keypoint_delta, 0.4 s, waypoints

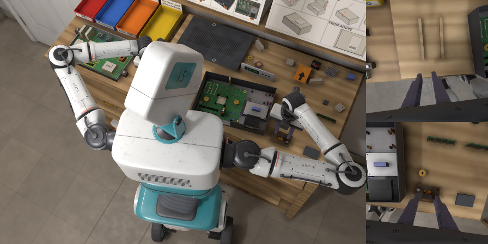R 266 1376 614, 0 100 1, 88 0 -47, 40. L -249 1341 855, 0 100 0, 91 0 -42, 26. Base. Camera 1448, -9 89 44, 100 10 0

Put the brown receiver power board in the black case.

R499524502501500497501499497 L500500500
